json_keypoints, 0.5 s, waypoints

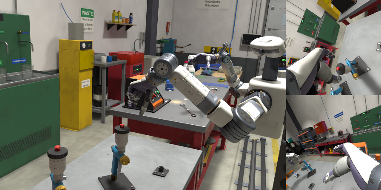R 451 -77 470, -1 90 -43, 94 16 31, 96, tips 15 -12 123, 21 106 124, 4 106 125, -13 107 122, -28 104 102. L 435 641 354, 21 24 -95, -84 54 -5, 69, tips 15 -5 125, 24 -89 126, 6 -89 126, -10 -40 66, -21 -39 59. Base. Camera -90 1501 654, 49 -84 -24, -86 -51 5
{"right": {"points": [452.0, -185.3, 521.3, 396.3, -86.0, 451.8, 505.1, -67.7, 487.7], "thumb": [14.9, -12.0, 123.1], "index": [21.1, 105.6, 124.2], "middle": [3.9, 106.3, 125.3], "ring": [-12.6, 106.7, 121.6], "little": [-28.1, 104.4, 102.2]}, "left": {"points": [410.2, 611.8, 467.9, 397.8, 664.7, 352.0, 472.5, 616.7, 356.2], "thumb": [15.4, -5.0, 124.5], "index": [23.9, -88.7, 125.7], "middle": [6.1, -88.9, 125.7], "ring": [-9.9, -40.2, 65.8], "little": [-21.0, -39.2, 59.4]}, "base": [0.0, 0.0, 0.000]}

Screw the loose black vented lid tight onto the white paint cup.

{"right": {"points": [452.4, -185.4, 521.1, 396.9, -86.1, 451.6, 505.7, -67.9, 487.5]}, "left": {"points": [400.2, 603.5, 475.5, 391.1, 658.7, 360.5, 465.4, 610.8, 365.7], "thumb": [15.5, -5.2, 124.5], "index": [23.8, -88.5, 125.7], "middle": [6.2, -89.0, 125.7], "ring": [-9.9, -40.0, 65.8], "little": [-21.4, -39.2, 58.9]}}
